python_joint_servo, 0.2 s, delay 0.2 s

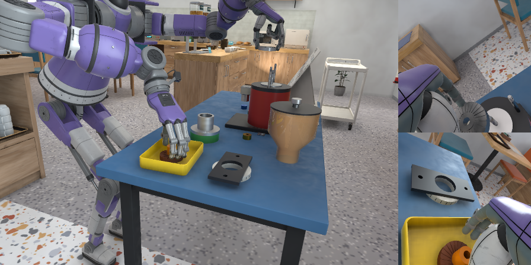R joints 116 66 -102 118 -140 75 -85, 520 -302 775, 0 0 -100, 85 -52 0, 70, tips 15 4 125, 21 89 126, 3 89 125, -12 89 122. L joints 121 27 -59 86 53 -97 50, 644 107 1016, -1 0 -100, -100 -6 1, 33, tips 15 -14 124, 15 -79 125, 6 -44 63, -10 -42 56. Torso joints 310. Base. Camera 844 -873 1057, -38 86 -34, 91 42 4
right.servo_j([2.033, 1.152, -1.777, 2.059, -2.448, 1.318, -1.475])
right.gripper.move(0.070)
right.move_thumb(0.015, 0.004, 0.125)
right.move_index(0.021, 0.089, 0.126)
right.move_middle(0.003, 0.089, 0.125)
right.move_ring(-0.012, 0.089, 0.122)
left.servo_j([2.108, 0.468, -1.030, 1.493, 0.925, -1.702, 0.868])
left.gripper.move(0.033)
left.move_thumb(0.015, -0.014, 0.124)
left.move_index(0.015, -0.079, 0.125)
left.move_middle(0.006, -0.044, 0.063)
left.move_ring(-0.010, -0.042, 0.056)
torso.move(0.310)
base.move(0.000, 0.000, 0.000)

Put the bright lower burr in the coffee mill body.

right.servo_j([2.032, 1.153, -1.777, 2.059, -2.448, 1.316, -1.475])
right.move_index(0.021, 0.090, 0.126)
right.move_middle(0.004, 0.089, 0.125)
right.move_ring(-0.012, 0.090, 0.122)
left.servo_j([2.037, 0.413, -1.064, 1.397, 0.839, -1.584, 0.854])
left.gripper.move(0.018)
left.move_thumb(0.016, -0.035, 0.120)
left.move_index(0.017, -0.057, 0.121)
left.move_middle(0.006, -0.044, 0.064)
